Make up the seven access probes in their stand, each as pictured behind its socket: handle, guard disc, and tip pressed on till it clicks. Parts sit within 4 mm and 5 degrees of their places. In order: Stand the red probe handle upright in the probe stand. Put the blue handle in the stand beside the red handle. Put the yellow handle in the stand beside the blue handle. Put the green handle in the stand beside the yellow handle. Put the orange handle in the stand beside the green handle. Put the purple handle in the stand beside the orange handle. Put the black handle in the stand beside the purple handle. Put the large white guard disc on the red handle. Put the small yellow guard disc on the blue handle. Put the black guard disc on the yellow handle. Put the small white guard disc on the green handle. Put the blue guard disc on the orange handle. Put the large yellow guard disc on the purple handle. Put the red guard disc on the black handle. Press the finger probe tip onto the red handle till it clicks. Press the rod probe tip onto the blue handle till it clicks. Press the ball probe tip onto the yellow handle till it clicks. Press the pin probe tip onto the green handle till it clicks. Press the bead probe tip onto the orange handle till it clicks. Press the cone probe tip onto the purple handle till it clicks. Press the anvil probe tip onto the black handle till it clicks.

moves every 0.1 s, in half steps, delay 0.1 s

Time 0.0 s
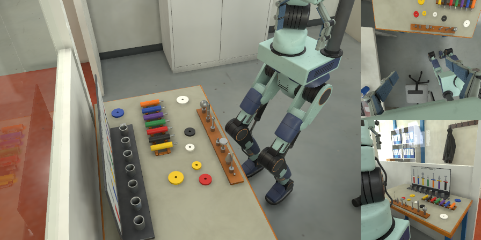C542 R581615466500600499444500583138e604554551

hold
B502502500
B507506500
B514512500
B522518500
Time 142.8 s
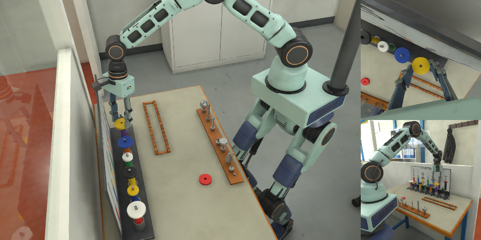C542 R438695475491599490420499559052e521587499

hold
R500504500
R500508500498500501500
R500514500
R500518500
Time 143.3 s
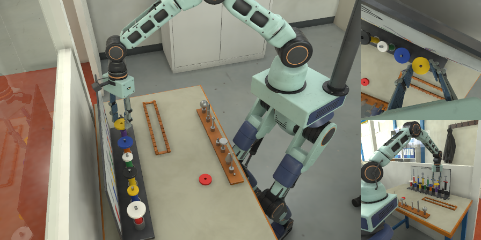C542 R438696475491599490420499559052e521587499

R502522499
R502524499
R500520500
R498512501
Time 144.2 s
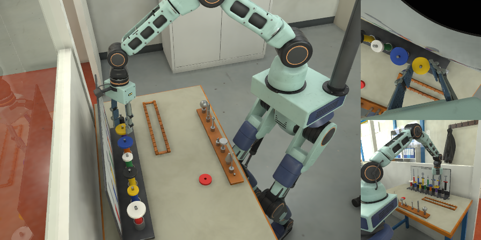C542 R438703475490599489420499559052e519589499

hold
hold
hold
R502498499
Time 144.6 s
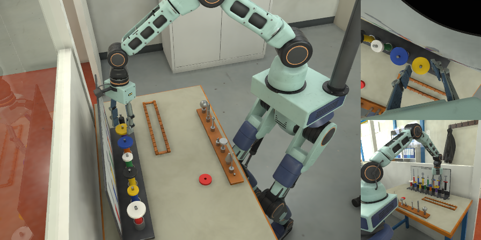C542 R438702475490599489420499559063e519589499

R503490503
R510482505
R530476501500502500500
R554476491500504500500
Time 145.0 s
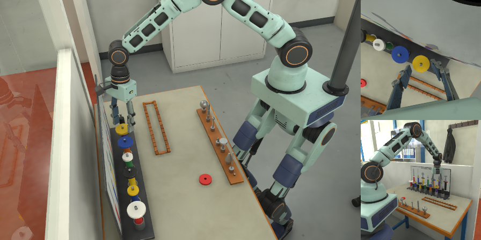C542 R440700476490599489420499560063e520588499

R576484476500506500500
R591496463502508499500
R594506453501510497500
R595512449501508497500
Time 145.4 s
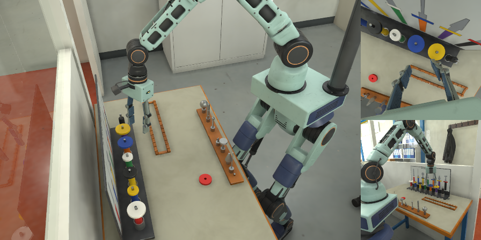C542 R457697470489599490423498564063e531577497

R591516448501506497500
R590520446499506498500
R589522444500504500500
R587524445500504500500
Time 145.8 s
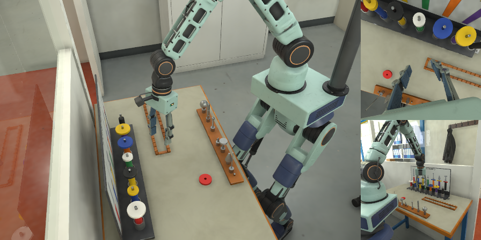C542 R477701458489599491426498568063e540570490

R589528444
R587530445
R587534443
R583536444
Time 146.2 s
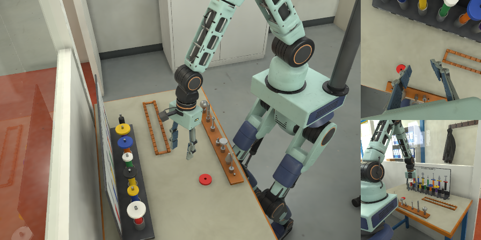C542 R496708445489599491427498569063e547568482

R573538452
R564540457500498500500
R547540468500496500500
R531538480499494498500
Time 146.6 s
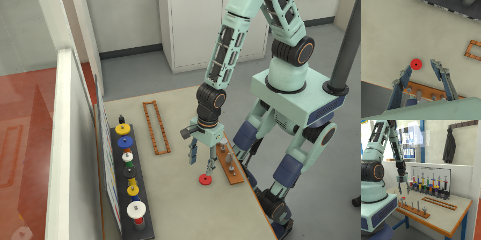C542 R511716434489599491427498568063e550570471

R513530489
R505522496
R500510500
hold
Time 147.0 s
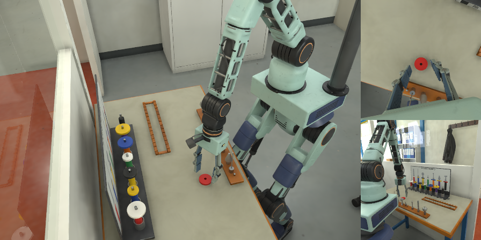C542 R514722433490599490425499567063e548573465

hold
hold
hold
R500510500498500501494
R497522499498498501500
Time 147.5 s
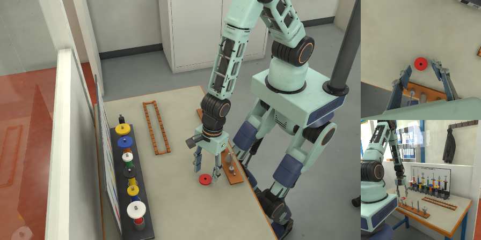C542 R514722433490599490425499567063e548574466

R498524501
R500518500
R502508499
hold
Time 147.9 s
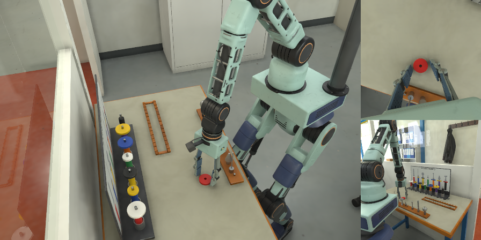C542 R514727433490599489425499566057e545576464

hold
hold
R500500500500500500483
hold
hold
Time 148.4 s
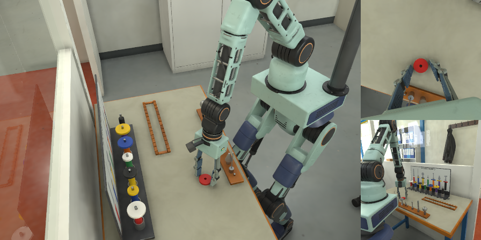C542 R514727433490599489425499566056e545577464

hold
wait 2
R500502500500500500495
hold
hold
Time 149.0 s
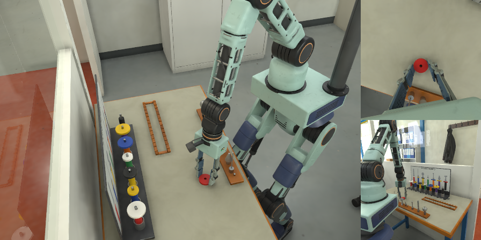C542 R514727433490599489425499566043e545577464

hold
hold
R499488503
R492472507
R473454519
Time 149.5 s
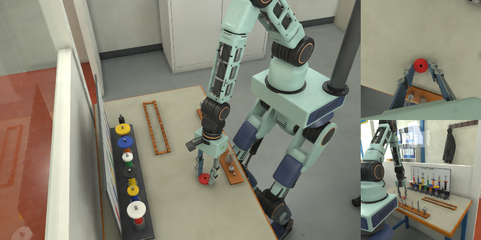C542 R513725433490599489425499566043e545576464

R452444534
R435444546
R426450553
R419456557
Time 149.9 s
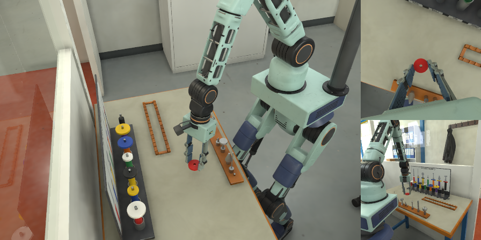C542 R502714441490599489425499566043e546570476

R417462562
R416466560e485500538
R416468560e483504533
R418470559e479508534
